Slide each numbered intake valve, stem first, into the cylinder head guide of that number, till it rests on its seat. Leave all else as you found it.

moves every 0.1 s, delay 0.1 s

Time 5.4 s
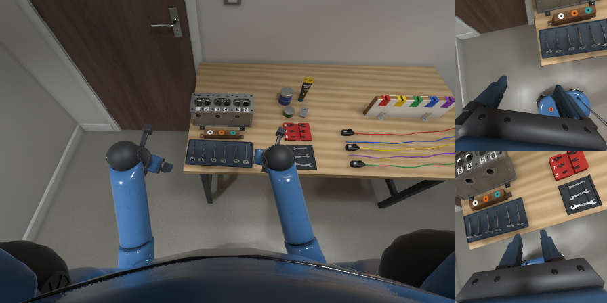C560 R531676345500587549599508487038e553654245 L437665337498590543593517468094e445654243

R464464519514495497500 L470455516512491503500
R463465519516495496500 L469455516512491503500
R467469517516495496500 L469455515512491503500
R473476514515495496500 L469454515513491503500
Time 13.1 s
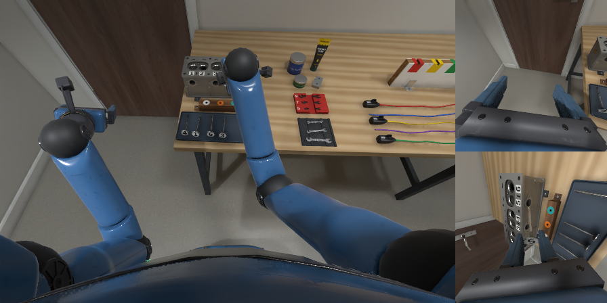C560 R501624390489576564518565426030e530634299 L404618353469553579594529517094e438652263

R505478534492525523500
R507482534491525523500
R509485534491526523500
R511489532491526522500
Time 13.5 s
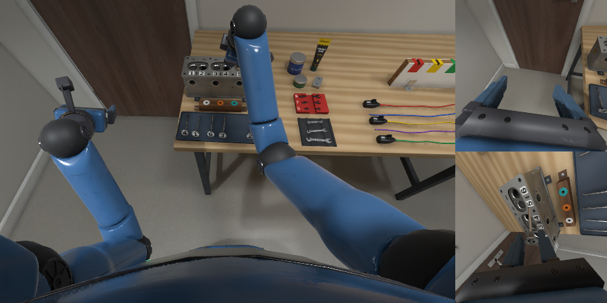C560 R503615406485580558466551421030e531619314 L404618353469553579594529517094e438652263

R512493531490526521500
R513499529490527520500
R513504526490526519500
R511510521492522516500
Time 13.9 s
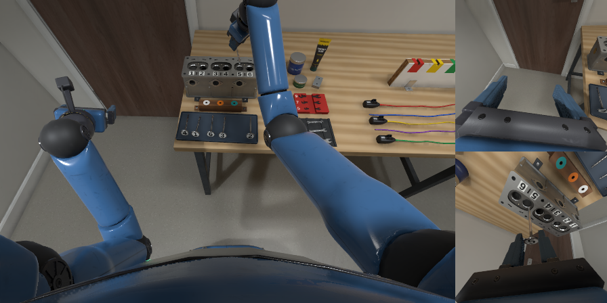C560 R507611418481583553429526435030e535606324 L404618353469553579594529517094e438652263

R509512516494516512500
R505509508497508506500
hold
hold
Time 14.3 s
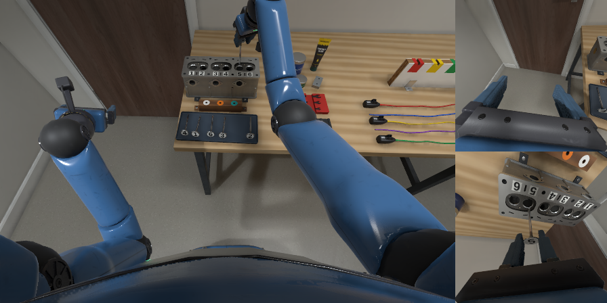C560 R512616427478584549409501458030e538601327 L404618353469553579594529517094e438652263

R499500500500500500500
hold
hold
R500517499
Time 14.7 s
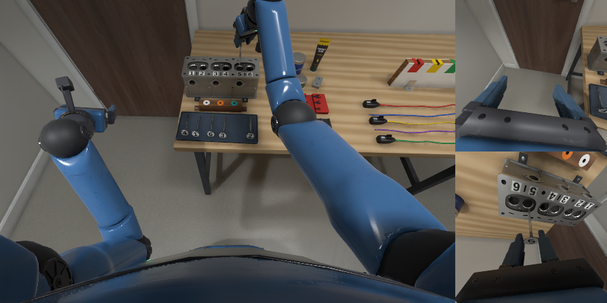C560 R512616427479584549409501458030e538601327 L404618353469553579594529517094e438652263

R501533499501500499500
R501529500
R500515500
R500506499
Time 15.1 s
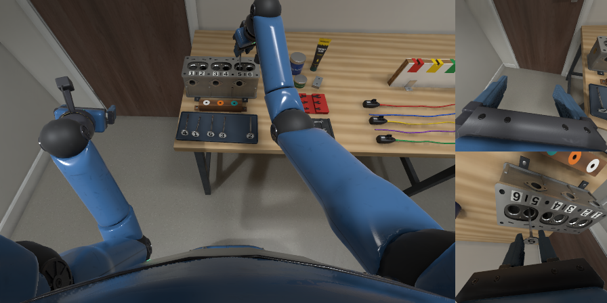C560 R512625427479584550409502458030e538606325 L404618353469553579594529517094e438652263

L500500499
hold
R500499500
hold
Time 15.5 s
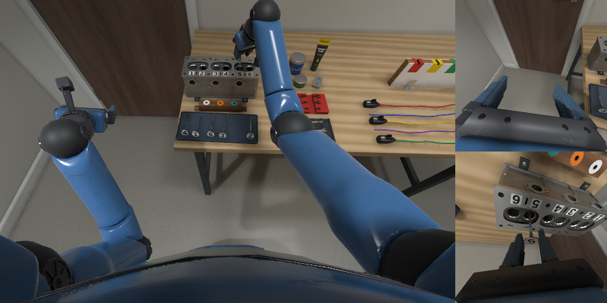C560 R512628427479584550409503458030e538607324 L404618353469553579594529517094e438652263

R500500500
R500501500
R500502500
R500503500
R500503500
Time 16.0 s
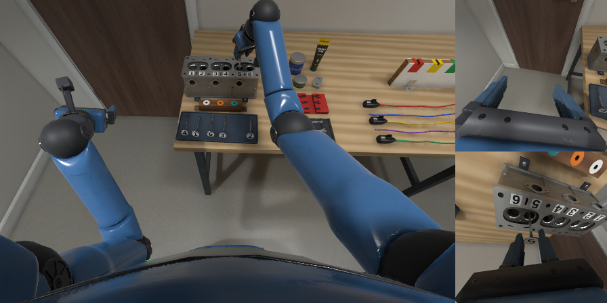C560 R512628427479584550409502458030e538607324 L404618353469553579594529517094e438652263

R500503500
hold
hold
hold
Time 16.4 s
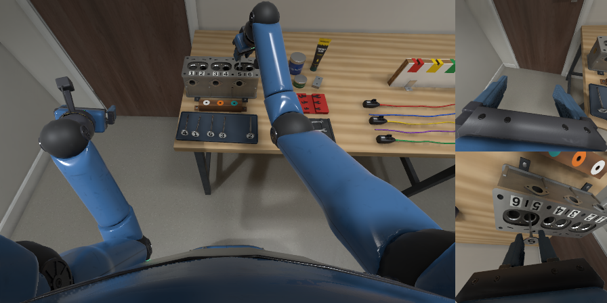C560 R512630427479584550409503458030e538607324 L404618353469553579594529517094e438652262

hold
hold
R500498499
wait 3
R500503500
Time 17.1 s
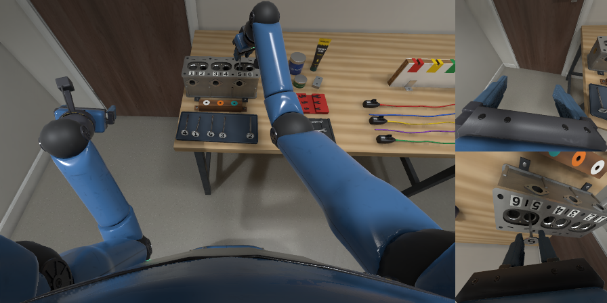C560 R512629427479584550409503458030e538607324 L404618353469553579594529517094e438652262

R500507500
R500509499
R500508499
R500508500
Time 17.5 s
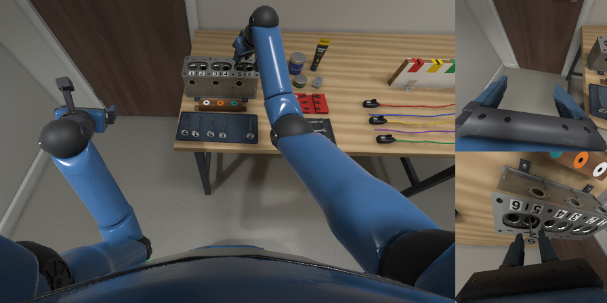C560 R512633427479584550409503458030e538608323 L404618353469553579594529517094e438652262

R500509500
R500509499
R500510499
R500511500
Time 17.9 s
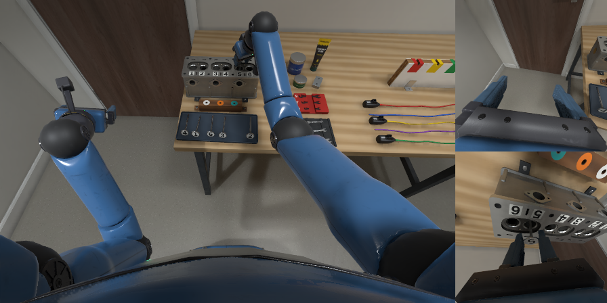C560 R512635427479584551409503458030e538610323 L404618353469553579594529517094e438652263

R500511500
R500506500
hold
hold
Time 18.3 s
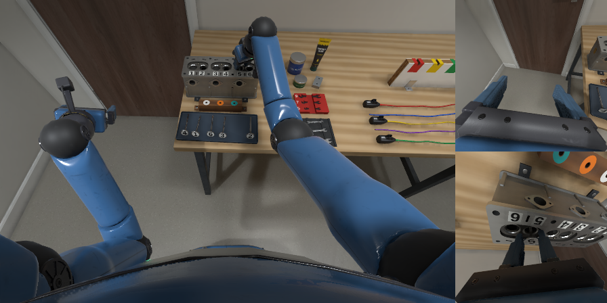C560 R512639427479584550409502458030e539611322 L404618353469553579594529517094e438652262

R500499500500500500510
R500499500500500500508
hold
hold
hold
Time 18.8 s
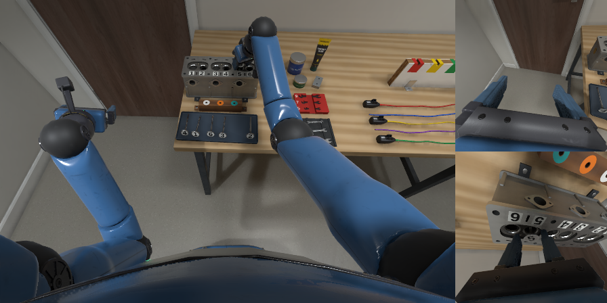C560 R512639427479584550409502458038e539611322 L404618353469553579594529517094e438652263

hold
hold
hold
R501490495503494495500
